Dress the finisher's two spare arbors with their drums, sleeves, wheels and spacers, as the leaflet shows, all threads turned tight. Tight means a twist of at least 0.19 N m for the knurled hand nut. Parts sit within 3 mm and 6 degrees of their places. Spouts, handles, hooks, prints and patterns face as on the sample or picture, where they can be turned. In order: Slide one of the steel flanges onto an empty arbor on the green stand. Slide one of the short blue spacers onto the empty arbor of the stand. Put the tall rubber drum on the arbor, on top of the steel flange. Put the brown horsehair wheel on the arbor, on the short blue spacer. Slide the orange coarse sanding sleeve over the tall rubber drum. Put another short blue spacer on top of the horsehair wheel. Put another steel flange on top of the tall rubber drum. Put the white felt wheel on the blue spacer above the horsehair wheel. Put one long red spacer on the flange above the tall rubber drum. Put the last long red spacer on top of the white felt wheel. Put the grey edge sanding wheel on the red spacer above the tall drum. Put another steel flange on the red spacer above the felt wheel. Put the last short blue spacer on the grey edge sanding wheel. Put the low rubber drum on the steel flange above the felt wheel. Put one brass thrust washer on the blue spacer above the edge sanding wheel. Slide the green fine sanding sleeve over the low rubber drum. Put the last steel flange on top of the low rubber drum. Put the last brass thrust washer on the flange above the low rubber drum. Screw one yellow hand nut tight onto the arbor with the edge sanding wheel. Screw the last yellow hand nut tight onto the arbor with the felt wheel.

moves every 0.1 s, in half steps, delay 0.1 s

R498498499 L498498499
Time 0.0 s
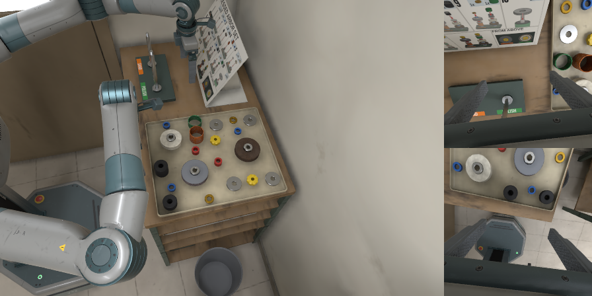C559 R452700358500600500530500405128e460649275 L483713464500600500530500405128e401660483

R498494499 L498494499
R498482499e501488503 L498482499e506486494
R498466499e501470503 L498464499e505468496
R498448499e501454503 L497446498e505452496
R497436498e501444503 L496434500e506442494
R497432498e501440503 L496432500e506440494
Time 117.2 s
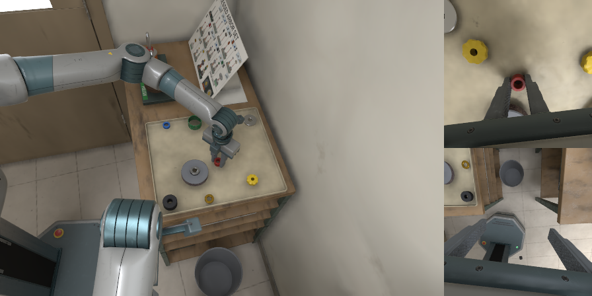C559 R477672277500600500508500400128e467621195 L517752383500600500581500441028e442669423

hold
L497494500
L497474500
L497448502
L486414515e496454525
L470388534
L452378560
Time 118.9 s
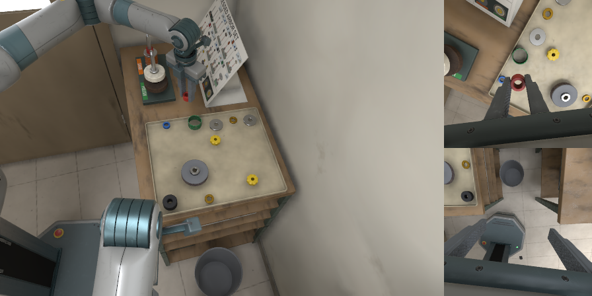C559 R477672278500600500508500400128e467621195 L483706426501600501580500440028e407645457

L403444618
L403446618501502502500
L403448618
L401454619
L404464617
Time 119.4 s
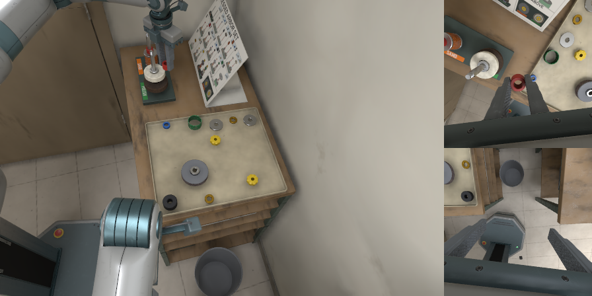C559 R477672278500600500508500400128e467621195 L463695451500600500579500438028e382639465

L417478600
L435492577
L460498544
L480500520
hold
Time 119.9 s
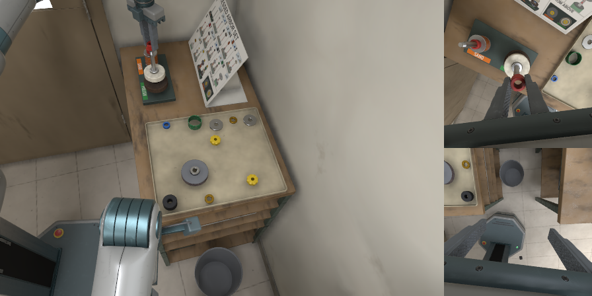C559 R477672278500600500508500400128e467621195 L449692468500600500579500438028e365636467

L497498500
hold
hold
L498512497
L499526496500502500500
L498536497
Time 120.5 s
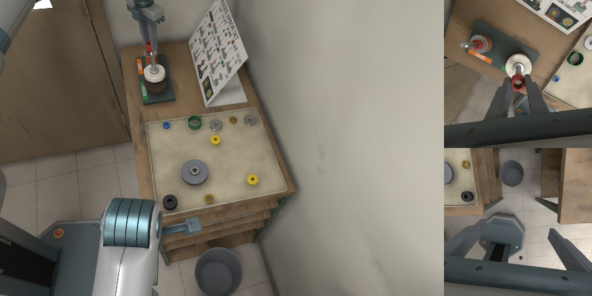C559 R477672278500600500508500400128e467621195 L449693469500600500579500438028e364636467

L498538497
L498538497
L498540497
L499552498
L499566498
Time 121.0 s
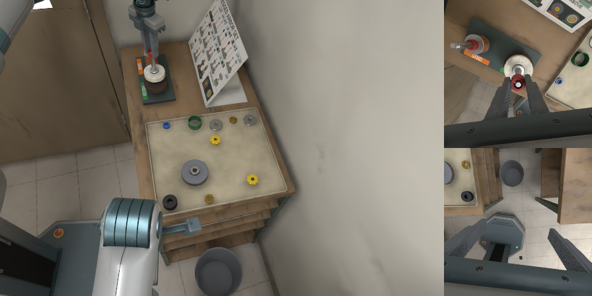C559 R477672278500600500508500400128e467621195 L449702469500600500578500438028e364637467

L499576498
L499576498
L499560498
L499542498
L499520498
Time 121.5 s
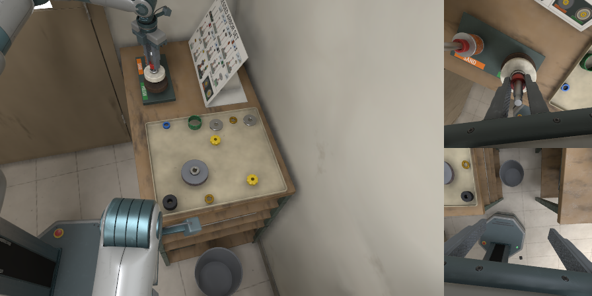C559 R477672277500600500508500400128e467621195 L449716469500600500578500438028e364639467

hold
hold
hold
L497498500500500500515
hold
hold
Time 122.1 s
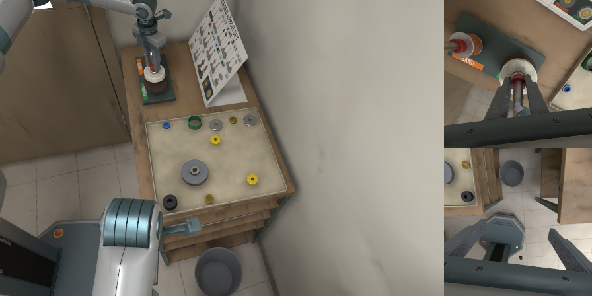C559 R477672277500600500508500400128e467621195 L449718469500600500578500438028e364639467

hold
L495494494
L488480484
L481462467
L482448434
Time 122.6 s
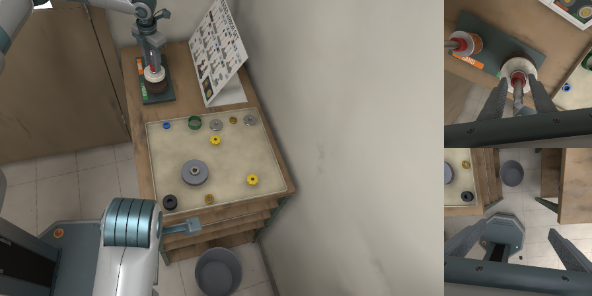C559 R478672278500600500508500400128e467621195 L448717468500600500578500438043e364639467

L490446401
L514466373
L541488359500498500500
L563508353e601524493
L572518351e621526486
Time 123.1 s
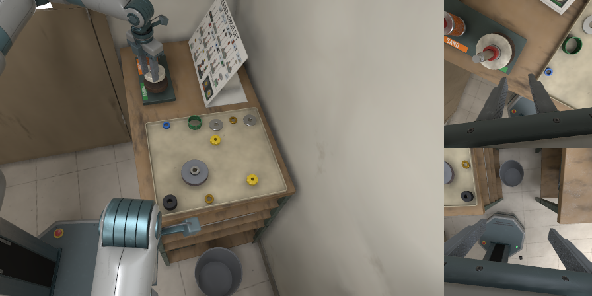C559 R477672277500600500508500400128e467621195 L450710446500600501579500438043e366639467

L575524352499498498500
L575528354
L576530356499498498500
L579534356
L580538358500498500500
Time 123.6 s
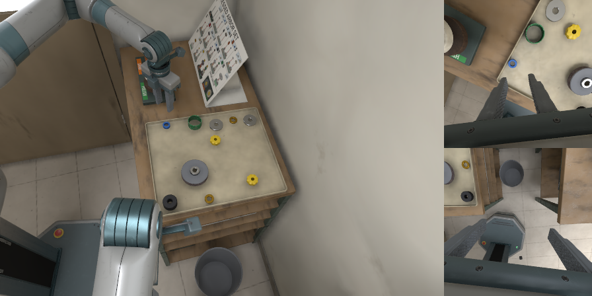C559 R477672277500600500508500400128e467621195 L467716416500600500579500439043e392645462

L581540360500498500500e640536431
L579544361499496498500
L581546362
L577554365499498498500
L573560373
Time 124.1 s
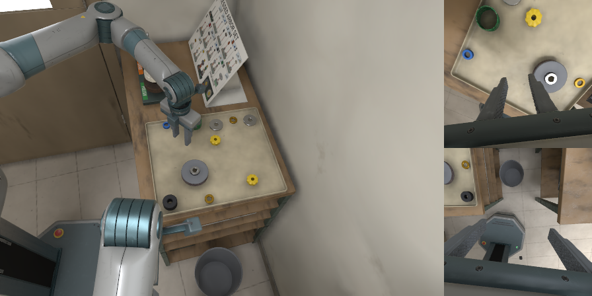C559 R478672277500600500508500400128e467621195 L484726387500600500581500441043e421653448

L561562397
L545560425
L524542458
hold
hold
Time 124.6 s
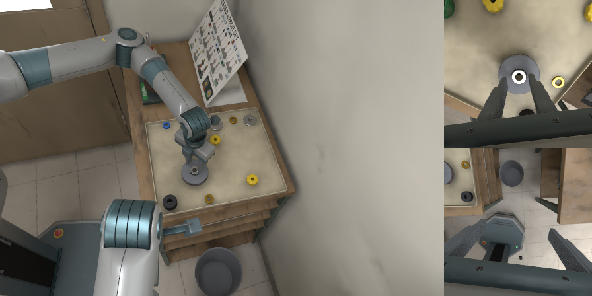C559 R478672277500600500508500400128e467621195 L495738369500600500581500441043e437662432

hold
hold
hold
L499516498500498500500
L499534498
L497542500
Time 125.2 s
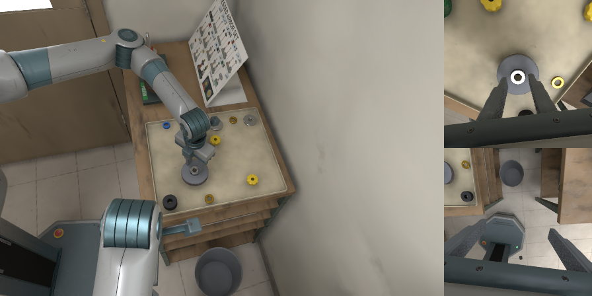C559 R478672277500600500508500400128e467621195 L495738369500600500581500441043e437663431

L497534500
L497522500
hold
hold
hold
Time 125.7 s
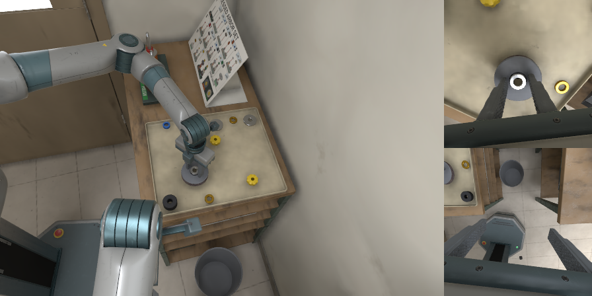C559 R478672277500600500508500400128e467621195 L495745369500600500581500442043e437667430

hold
L497498500500500500482
Le505492496
hold
hold
hold
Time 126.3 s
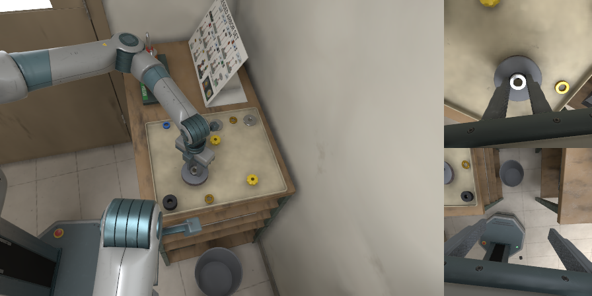C559 R478672277500600500508500400128e467621195 L495745369500600500581500442033e437666431

hold
L499484498
L499460498
L498422501
L497386502
L491362514
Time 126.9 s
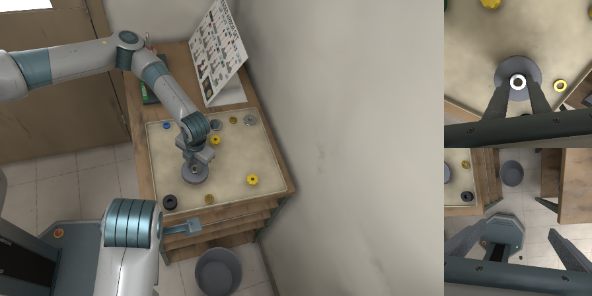C559 R478672277500600500508500400128e467621195 L495740369500600500581500442033e437663431

L485352533500498500500
L473358559e473430542
L464368580501496502500e454430556
L457384601e439440562
L451396612500496500500e423446568
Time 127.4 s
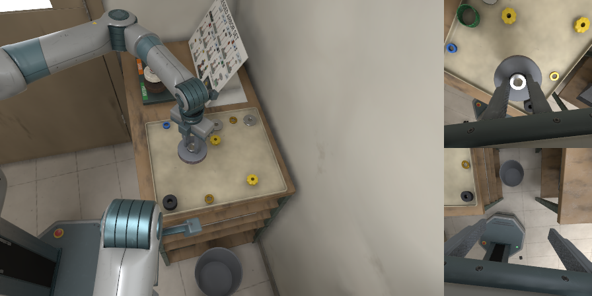C559 R478672277500600500508500400128e467621195 L492712377500600500582500443033e433650439

L446410623500496500500e412454569
L442420628500496500500
L442430631501496502500
L440438635501496502500
L441446637501494502500
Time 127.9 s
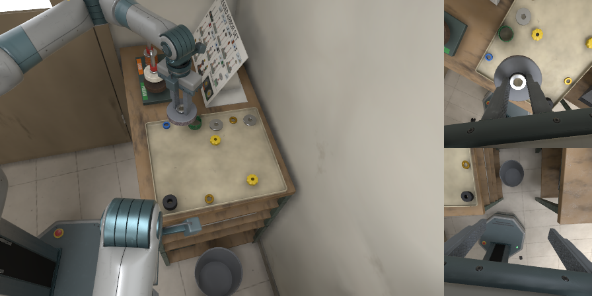C559 R477672278500600500508500400128e467622195 L481694403500600500583500445033e414640454

L441452639
L439458641500496500500e401482537
L437462642502496499500e402482532
L437466642502496499500
L437472642503496500500
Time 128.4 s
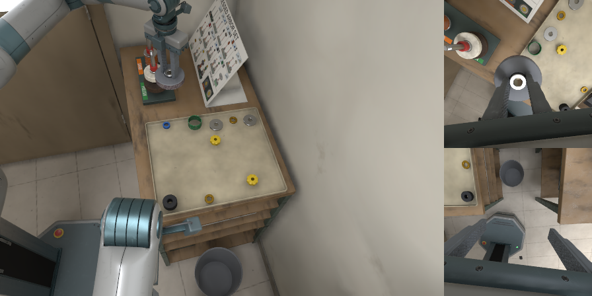C559 R478672278500600500508500400128e467621195 L469685433500600499585500447033e392636463

L439476643503496500500
L439480643502496499500
L437486645500494500500
L436492643
L436500643503496500500
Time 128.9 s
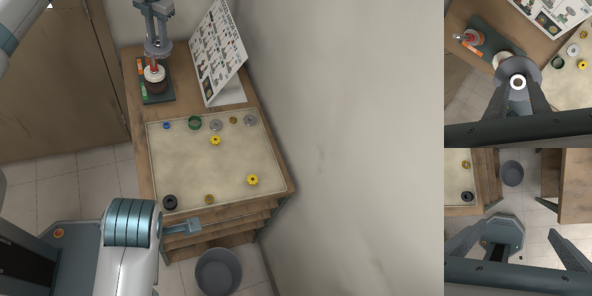C559 R478672278500600500508500400128e467621195 L457681463500600499587500450033e374635466

L436506643503496500500
L439518641503496500500
L441532637
L450548615
L461556583503498500500
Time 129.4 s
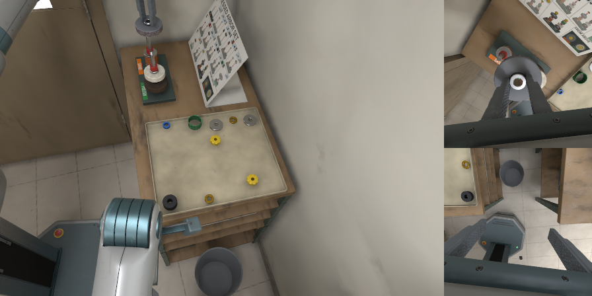C559 R477672278500600500508500400128e467621194 L444684493500600499588500452033e365635467

L476550549
L490530520
hold
hold
L498496497
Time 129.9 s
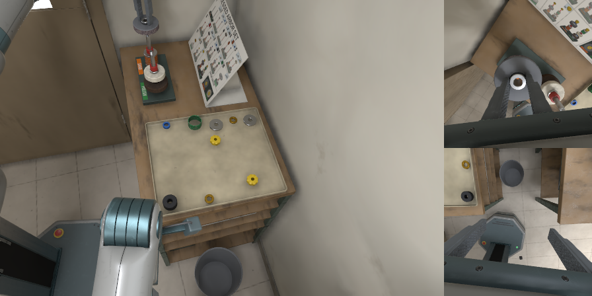C559 R478672278500600500508500400128e467621194 L439693505500600500588500453033e363636467

hold
hold
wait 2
L498494494
hold
hold
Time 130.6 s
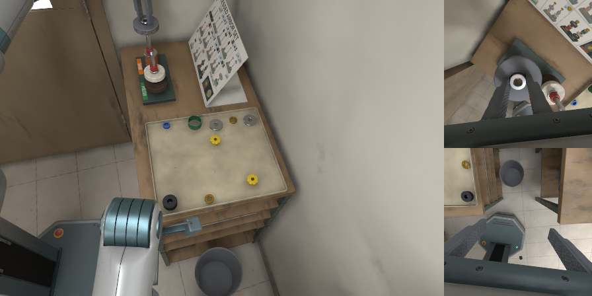C559 R477672278500600500508500400128e467621194 L439693505500600500588501453033e363636467

hold
L496510498499500498500
L498526497
L496538498
L498542497
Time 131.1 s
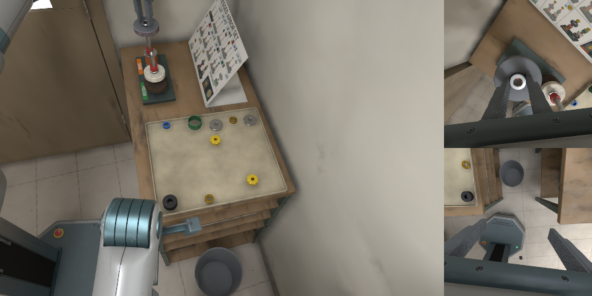C559 R477672278500600500508500400128e467621194 L439696505500600500588500453033e362636467

L498542497
L498548497
L498562497
L498572497
L498564497
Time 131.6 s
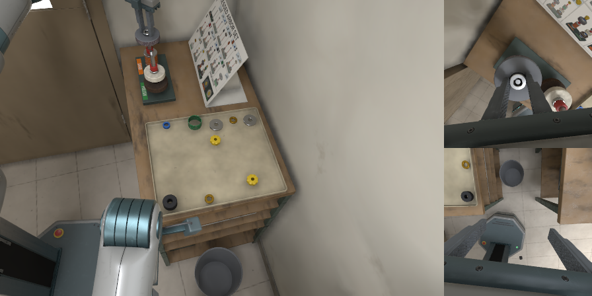C559 R477672277500600500508500400128e467621194 L439708505500600500588500453033e362637467

L497546500
L497524500
L498508497
hold
hold
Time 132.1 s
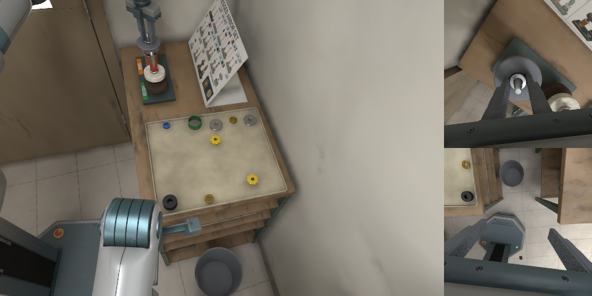C559 R477672277500600500508500400128e467621194 L439716505500600500588500453033e363638467

L498498497500500500533
hold
L498496497
hold
L499492498
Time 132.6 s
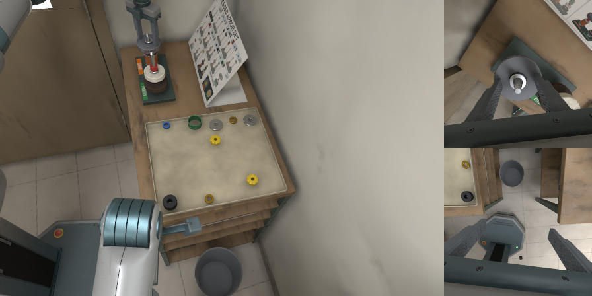C559 R477672277500600500508500400128e467621195 L439716505500600500588500453066e363638467

L499472498
L499444496
L509410486
L525394470
L555414440500502500500
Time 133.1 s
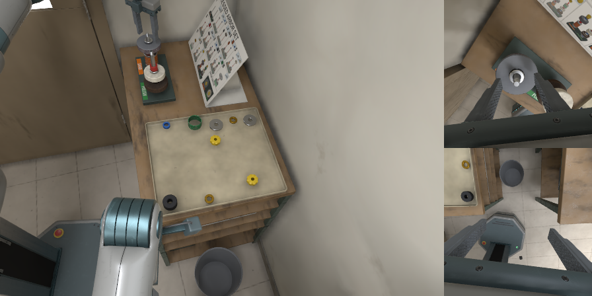C559 R477672278500600500508500400128e467621195 L440707504500600500588500453066e362637467

L581452411500504500500
Re501502504 L598490394500506500500e575506495
L605512386500506500500
L607526385500506500500
L607534382500506500500
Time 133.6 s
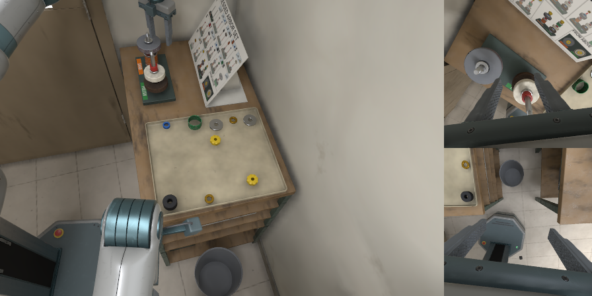C559 R478672278500600500508500400128e467621195 L458700485500600500587500451066e372638467

L605542386500506500500
L604548388500506500500
L604552388499506498500
L602554389499506498500
L601556390499506498500
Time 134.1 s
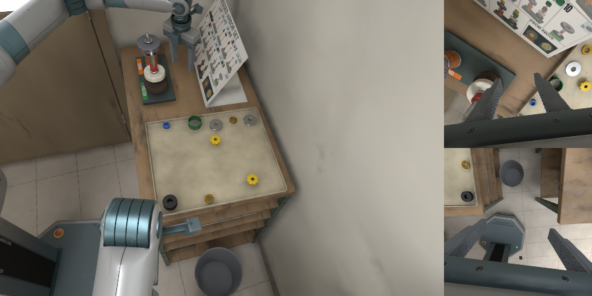C559 R478672277500600500508500400128e467621195 L480710462500600500585500447066e393642462

L600560393499506498500e610528450
L598564394502506499500
L597568395502506499500
L594574397502506499500
L588578404
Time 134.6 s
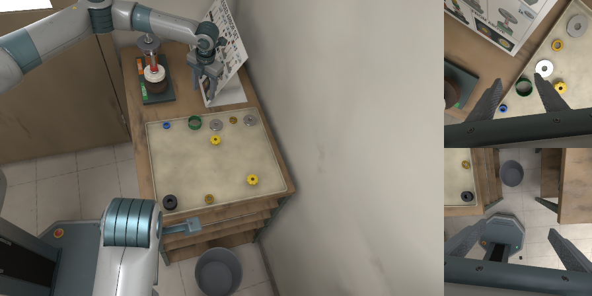C559 R478672277500600500508500400128e467621195 L502724440499600500582501443066e415648452

L570574422499504498500
L549564445
L525542470
hold
L501504494
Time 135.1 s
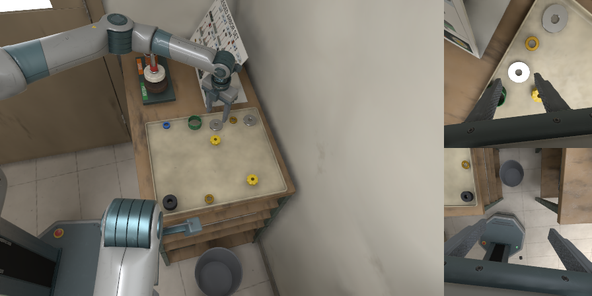C559 R478672277500600500508500400128e467621195 L514738427500600499581500442066e430657440

L499498498502500499500
hold
hold
L499520498
L497544500
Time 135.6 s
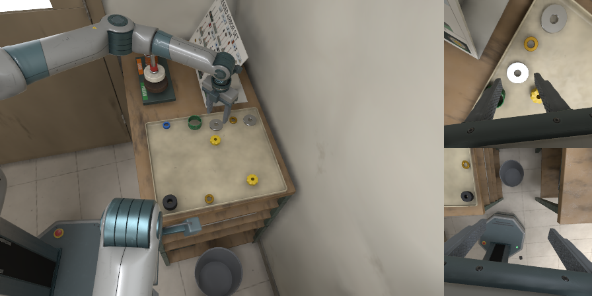C559 R478672277500600500508500400128e467621195 L514738427500600500581500442066e430657439

L496566498e511528482
L497570500
L498558497
L497542500
L499522498
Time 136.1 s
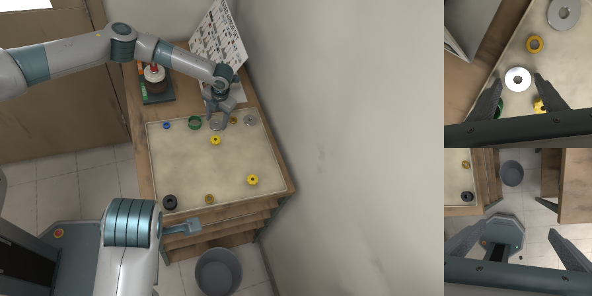C559 R478672277500600500508500400128e467621195 L514751427500600500581500441066e432662437

hold
hold
hold
L498496497500502500482
hold
hold
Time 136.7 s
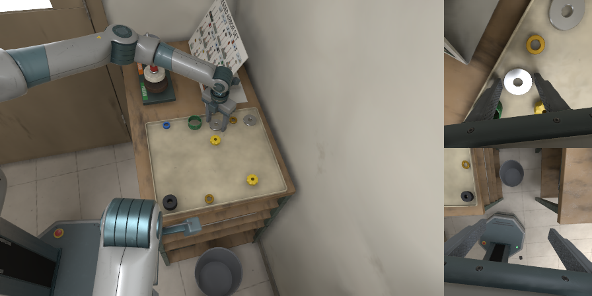C559 R477672277500600500508500400128e467621195 L514754427500600500581500441057e432664436

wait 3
L499492498
L499470498
L497440500
L490400503
L478370511
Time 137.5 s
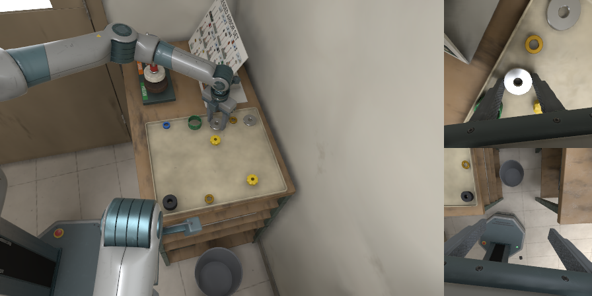C559 R478672278500600500508500400128e467621195 L514750427500600500581500441057e431662437

L459352522e464430546
L437352536500502500500
L416362548
L402374556
L391384564
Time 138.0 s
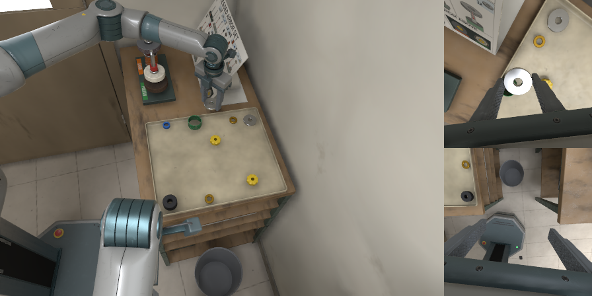C559 R477672277500600500508500400128e467621195 L506722433501600500580500440057e421649448

L385394569500502503500
L378404574
L372414576500504503500
L369422578
L366430580
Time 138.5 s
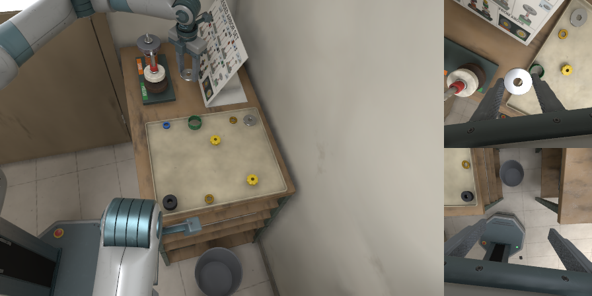C559 R477672278500600500508500400128e467621195 L482701448501600500579500439057e398640461

L362444583500502500500
L366458580500502500500
L385484569
L413506551
L448512528
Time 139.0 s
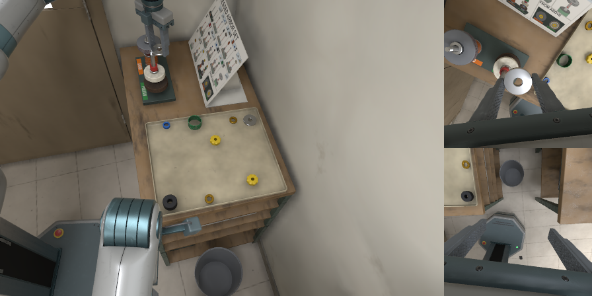C559 R477672278500600500508500400128e467621195 L455691465501600500578499438057e370636467

L474508512
hold
L497498500
hold
hold
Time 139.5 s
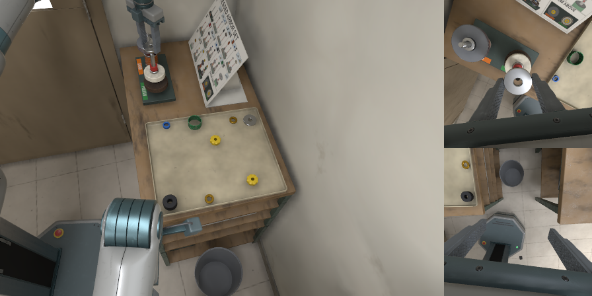C559 R478672277500600500508500400128e467621195 L449693468500600500578500438057e364636467

hold
L498512497
L498526497
L498538497
L498540497
L498540497
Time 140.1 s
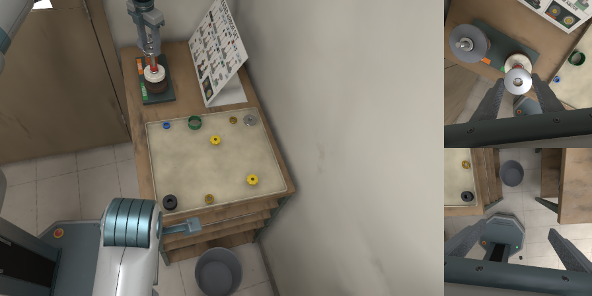C559 R478672277500600500508500400128e467621195 L449697468500600500578500438057e363636467

L498544497
L496556498
L498564497
L496560498
L499544498
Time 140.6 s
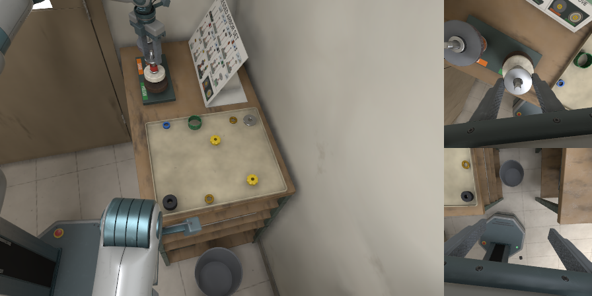C559 R477672277500600500508500400128e467621195 L449708468500600500578500438057e363637467

L499522498
hold
hold
hold
L498498497500500500510
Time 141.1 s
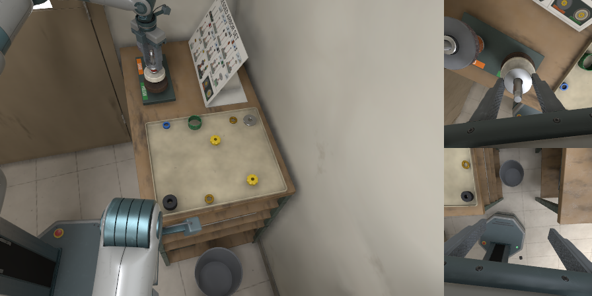C559 R477672277500600500508500400128e467621195 L449714468500600500578500438057e363638467

L498498497500500500508
hold
hold
L498494497
L488482487
L480466472
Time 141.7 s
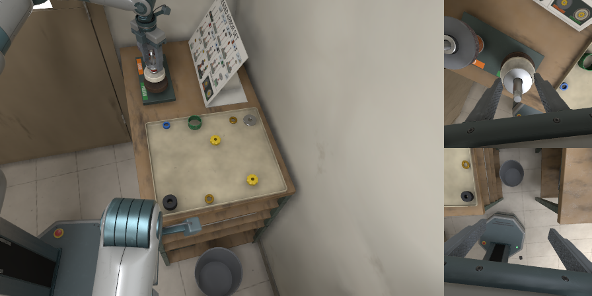C559 R477672277500600500508500400128e467621195 L449714468500600500578500438065e363638467

L473452446500494500500
L474450420501484502500
L492474404500470500500
L513504402500458500500
L531532406498450501500
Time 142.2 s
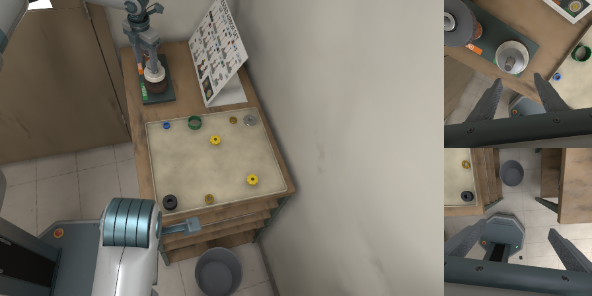C559 R477672277500600500508500400128e467621195 L445707457500600501583500444065e360637467

L540548409498446501500
L542556415498444501500e574520496
L542560418500444500500e577518494
L542564422499444498500
L543568427499444498500
